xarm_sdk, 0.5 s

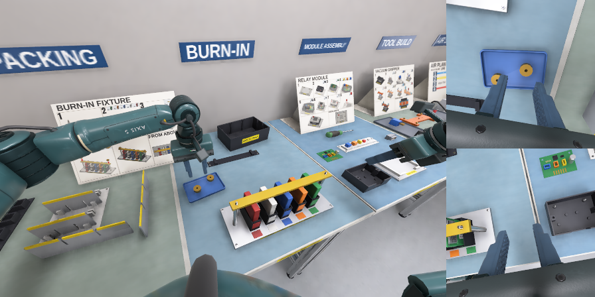R 410 -486 179, 49 13 -86, 25 -97 0, 35. L 473 38 116, 2 -5 -100, -16 99 -5, 36. Base. Camera 115 -8 484, 78 -8 -62, -10 -100 0
right.set_servo_cartesian([409.7, -485.8, 179.0, -179.9, -30.7, 14.6])
right.set_gripper_position(268)
left.set_servo_cartesian([473.4, 38.3, 115.9, -177.2, 0.7, -170.7])
left.set_gripper_position(282)
base.move(0.0, 0.0, 0.0)

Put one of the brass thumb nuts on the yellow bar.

right.set_servo_cartesian([409.7, -485.9, 179.0, -179.9, -30.6, 14.6])
left.set_servo_cartesian([483.6, 56.9, 79.1, -179.4, -0.4, -159.5])
base.move(-0.1, 0.0, 0.0)
